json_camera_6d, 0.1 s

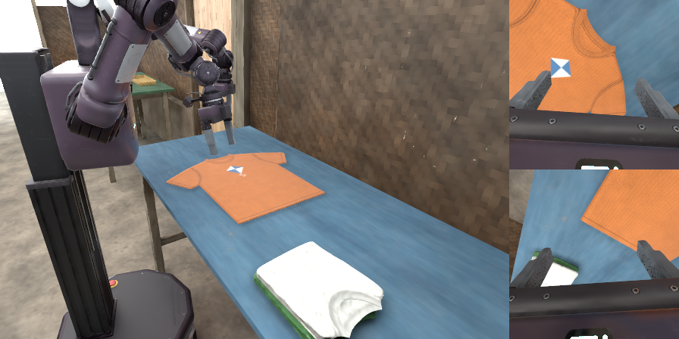R -94 -72 943, 20 95 25, 36 -31 88, 110. L -125 -241 1314, -1 90 43, 24 -42 88, 110. Base. Camera 568, 1 -90 -43
{"right": {"position": [-0.094, -0.072, 0.943], "rotation": [-0.912, 0.089, 0.400, 0.356, -0.313, 0.880], "gripper": 0.110}, "left": {"position": [-0.125, -0.241, 1.314], "rotation": [-0.971, -0.113, 0.211, 0.239, -0.418, 0.876], "gripper": 0.110}, "base": [0.000, 0.000, 0.000]}

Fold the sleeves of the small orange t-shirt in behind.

{"right": {"position": [-0.074, -0.066, 0.935], "rotation": [-0.845, 0.095, 0.526, 0.480, -0.299, 0.825], "gripper": 0.110}, "left": {"position": [-0.141, -0.229, 1.309], "rotation": [-0.941, -0.156, 0.301, 0.339, -0.403, 0.850], "gripper": 0.110}, "base": [0.000, 0.000, 0.000]}
